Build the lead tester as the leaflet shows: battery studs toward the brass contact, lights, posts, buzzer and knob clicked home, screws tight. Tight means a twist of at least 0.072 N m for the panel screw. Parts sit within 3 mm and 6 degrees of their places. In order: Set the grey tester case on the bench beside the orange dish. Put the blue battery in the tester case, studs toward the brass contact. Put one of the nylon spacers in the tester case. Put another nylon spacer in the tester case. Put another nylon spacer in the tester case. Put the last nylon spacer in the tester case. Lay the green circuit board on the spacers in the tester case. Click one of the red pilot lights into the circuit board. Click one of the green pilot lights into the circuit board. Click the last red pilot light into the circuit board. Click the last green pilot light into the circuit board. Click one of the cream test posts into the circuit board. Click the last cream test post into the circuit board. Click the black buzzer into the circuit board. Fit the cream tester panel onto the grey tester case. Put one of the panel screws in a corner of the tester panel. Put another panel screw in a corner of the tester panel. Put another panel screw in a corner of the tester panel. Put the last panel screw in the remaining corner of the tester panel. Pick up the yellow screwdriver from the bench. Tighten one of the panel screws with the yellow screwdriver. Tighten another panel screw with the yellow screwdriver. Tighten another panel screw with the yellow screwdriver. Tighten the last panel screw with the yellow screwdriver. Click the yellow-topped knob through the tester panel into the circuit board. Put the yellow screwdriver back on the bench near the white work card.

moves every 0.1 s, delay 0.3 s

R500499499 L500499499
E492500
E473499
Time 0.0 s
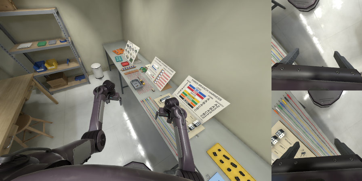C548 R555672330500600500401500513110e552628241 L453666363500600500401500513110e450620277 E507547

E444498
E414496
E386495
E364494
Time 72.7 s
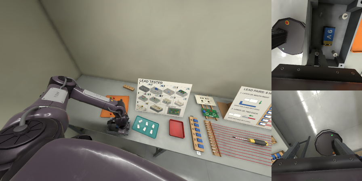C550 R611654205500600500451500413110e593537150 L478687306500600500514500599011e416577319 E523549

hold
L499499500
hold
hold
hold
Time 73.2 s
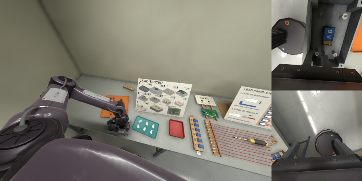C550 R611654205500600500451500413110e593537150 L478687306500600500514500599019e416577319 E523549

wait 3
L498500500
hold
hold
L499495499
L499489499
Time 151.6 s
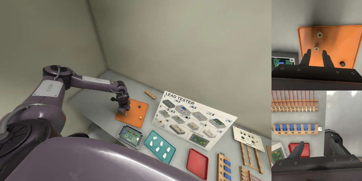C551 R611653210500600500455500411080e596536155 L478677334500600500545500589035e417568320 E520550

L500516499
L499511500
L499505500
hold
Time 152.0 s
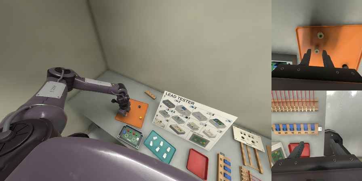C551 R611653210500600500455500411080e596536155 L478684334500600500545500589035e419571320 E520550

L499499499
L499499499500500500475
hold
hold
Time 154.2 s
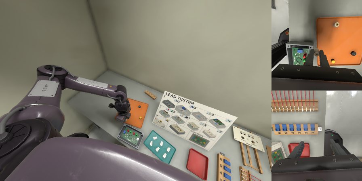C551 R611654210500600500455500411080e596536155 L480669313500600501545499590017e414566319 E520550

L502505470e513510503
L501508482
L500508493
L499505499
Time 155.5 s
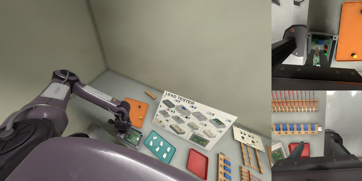C551 R611653210500600500455500411080e596536155 L482674292500600500544500590017e421574321 E520550

L499507500
L499506499
hold
hold
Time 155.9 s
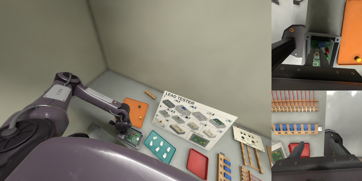C551 R611653210500600500455500411080e596536155 L482679292500600500544500590017e421577320 E520550

hold
L499501500500500500514
L499501500500500500507
hold
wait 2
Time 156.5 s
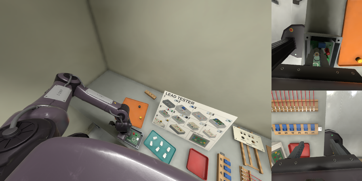C551 R611653210500600500455500411080e596536155 L482681292500600500544500590017e421577320 E520550

L499500499
hold
hold
hold
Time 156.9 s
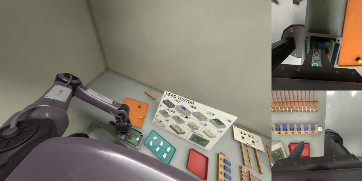C551 R611653210500600500455500411080e596536155 L482681292500600500544500590024e421578320 E520550

hold
L499495500
L499489500500500500511
L498482504
L496477510
L490483524
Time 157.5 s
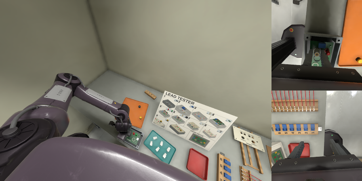C551 R611653210500600500455500411080e596536155 L482680291500600500544500590024e421577320 E520550

L486492539e482480496
L485498546e483483495
L484500548
L484500548
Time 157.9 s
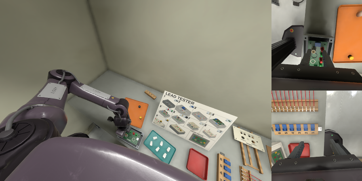C551 R611653210500600500455500411080e596536155 L480672297500600500544500590035e416572320 E520550

L484499548
L485499547
L486500544
L488506534
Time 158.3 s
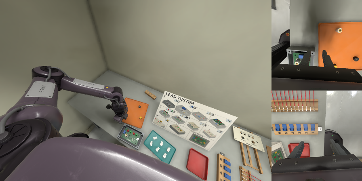C551 R611654210500600500455500411080e596536155 L474672318500600500544500590035e409566317 E520550

L492511524
L495512512
L498510504
L500505500
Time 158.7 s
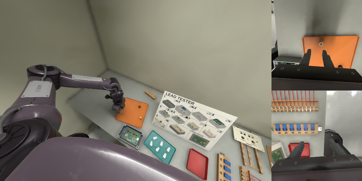C551 R611654210500600500455500411080e596536155 L468674339500600500544500590035e409565317 E520550

L499501499
hold
hold
L500504500e505500503
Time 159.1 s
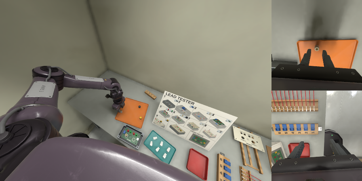C551 R611654210500600500455500411080e596536155 L467677341500600500544500590035e410566317 E520550

L500509500500501500500e507501504
L500514500
L500519499
L500517499
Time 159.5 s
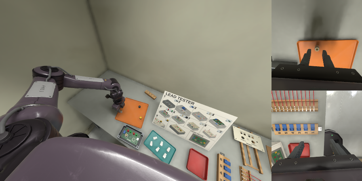C551 R611653210500600500455500411080e596536155 L467678341500600500544500590035e411566318 E520550

L499511499
hold
L499501499
L499500499500500500475
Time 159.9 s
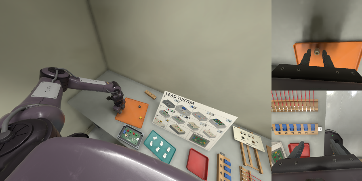C551 R611653210500600500455500411080e596536155 L467685341500600500545500589035e414569318 E520550

hold
L499499500
hold
hold
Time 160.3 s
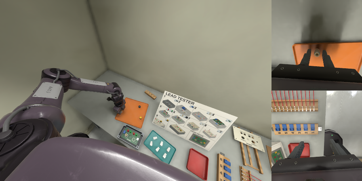C551 R611653210500600500455500411080e596536155 L467687341500600500545500589035e414570319 E520550

hold
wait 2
L500495499
L500490499
L499482500
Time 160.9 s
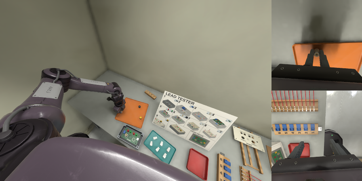C551 R611653210500600500455500411080e596536155 L467687341500600500545500589017e414570319 E520550

L500474498
L502465494
L505463488
L511476475
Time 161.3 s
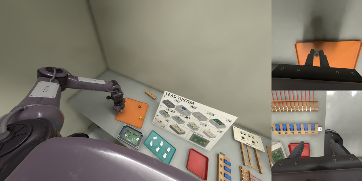C551 R611653210500600500455500411080e596536155 L467681341500600500545500589017e413568318 E520550

L518491462e506498504
L522499456
L522500456
L521500455
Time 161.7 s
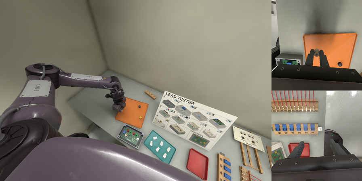C551 R611653210500600500455500411080e596536155 L473669330500600500545500589017e410563317 E520550

L521500455
L521500456
L521500456
L521499457e534512509
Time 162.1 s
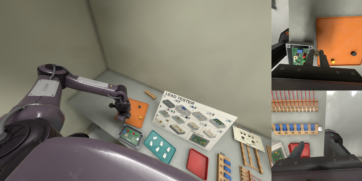C551 R611653210500600500455500411080e596536155 L483669311500600500545500589017e417567321 E520550

L520500459e537511508
L515503466e532513504
L511505474
L505507485
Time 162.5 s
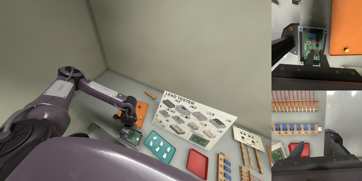C551 R611653210500600500455500411080e596536155 L492669292500600500545500589017e431573324 E520550

L501508495
L499505499
hold
hold
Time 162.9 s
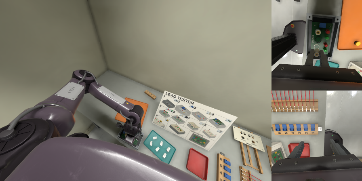C551 R611653210500600500455500411080e595536155 L495671285500600500545500589017e438577325 E520550

hold
L500504499
L500508499501499500500
L499512499
L498514500
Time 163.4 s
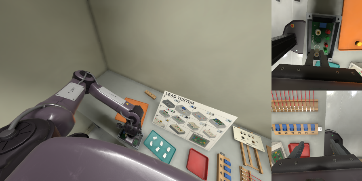C551 R611653210500600500455500411080e596536155 L495672285500600500545500589017e438578324 E520550

L498513500
L499510500
L500507499
L499506499
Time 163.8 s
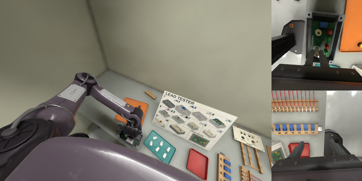C551 R611653210500600500455500411080e595536155 L495677285500600500544500590017e438580323 E520550

hold
hold
L499500500
hold
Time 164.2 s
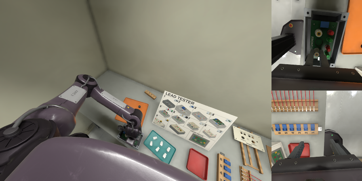C551 R611653210500600500455500411080e596536155 L496681285500600501544500590017e439582323 E520550

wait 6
L499500499500500500514
L499500499500500500507
hold
hold
hold
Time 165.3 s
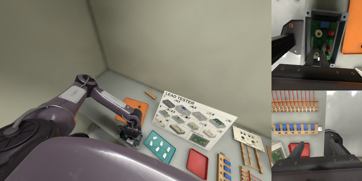C551 R611653210500600500455500411080e596536155 L496681285500600500544500590017e438582323 E520550

hold
hold
hold
L499496500
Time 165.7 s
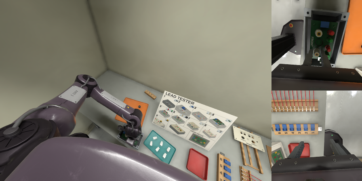C551 R611653210500600500455500411080e596536155 L496681285500600500544500590024e438582323 E520550

L499491500500500499515
L499482503
L500477509500500500500
L504482525
L507491539
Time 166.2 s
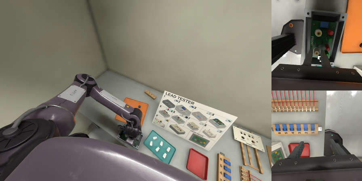C551 R611653210500600500455500411080e595536155 L495678285500600500544500590024e438581323 E520550

L507497547
L508499550e499488503
L508500549e503490503
L508499549e505491503
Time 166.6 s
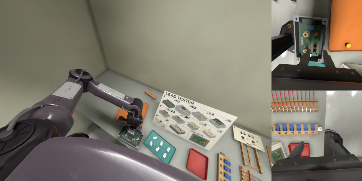C551 R611653210500600500455500411080e596536155 L498672298500600500544500590039e435575325 E520550

L508499549
L508499549
L508499549
L508499549
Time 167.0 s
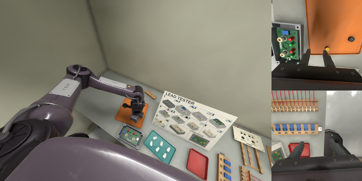C551 R611653210500600500455500411080e595536155 L503672323500600500544500590039e436570326 E520550

L507500546
L506502540
L504510528
L502517516
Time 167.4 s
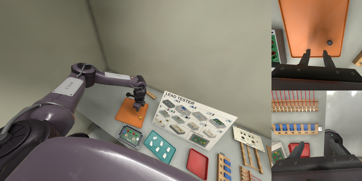C551 R611653210500600500455500411080e595536155 L506672342500600500544500590039e441569327 E520550

L500516507e511506498
L499510502e507503499
L498505499
hold
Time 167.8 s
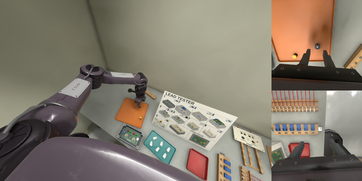C551 R611653210500600500455500411080e595536154 L508678354500600500544500590039e450572326 E520550

hold
hold
L500504500
L500509500
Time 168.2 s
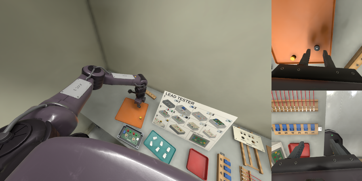C551 R611653210500600500455500411080e595536155 L508679354500600500544500590039e450572326 E520550

L499515499
L499518500
L499517500
L499511499
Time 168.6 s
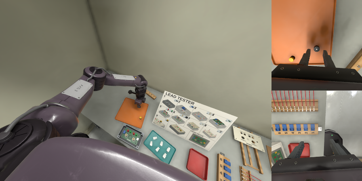C551 R611653210500600500455500411080e595536155 L508682354500600500544500590039e451574326 E520550

L498505499
hold
hold
L499499499500500500474
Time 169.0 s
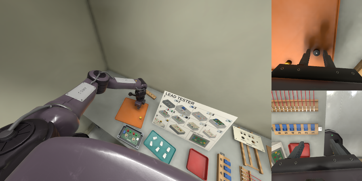C551 R611653210500600500455500411080e595536154 L508689354500600500544500590039e454578324 E520550

hold
hold
hold
hold
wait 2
